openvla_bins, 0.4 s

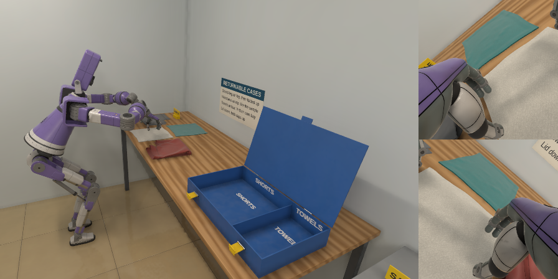R -438 -87 2067, -6 93 36, 82 -16 55, 57, tips 15 10 125, 21 82 125, 4 83 126, -12 83 121. L -533 -155 2221, -6 93 36, -91 10 -40, 57, tips 15 -11 124, 21 -82 125, 4 -83 125, -13 -84 122. Base. Camera 789, 6 -93 -37

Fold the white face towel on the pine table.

133 166 144 127 138 131 152 128 128 128 128 128 128 128 128 128 128 128 128 134 167 142 129 119 125 151 128 128 128 128 128 128 128 128 128 128 128 128 128 128 128
